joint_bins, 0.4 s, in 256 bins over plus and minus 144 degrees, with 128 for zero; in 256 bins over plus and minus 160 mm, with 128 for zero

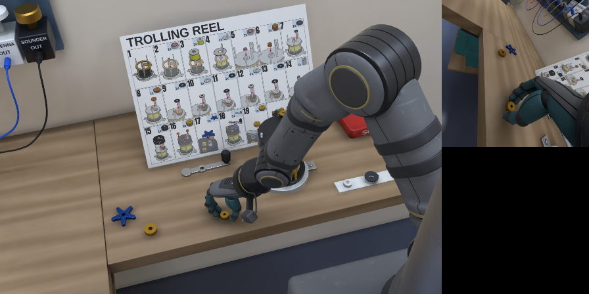R joints -30 33 0 125 -35 -17 21, 403 241 835, 0 0 -100, 71 71 0, 23, tips 12 21 104, 20 57 105, 6 58 106. Torso joints 578. Base. Camera -220 350 1658, 70 -13 -70, -23 -97 -6

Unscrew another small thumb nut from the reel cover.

143 119 144 130 115 137 138 69 129 129 128 128 128 128 127 127 128 128 128 128 128
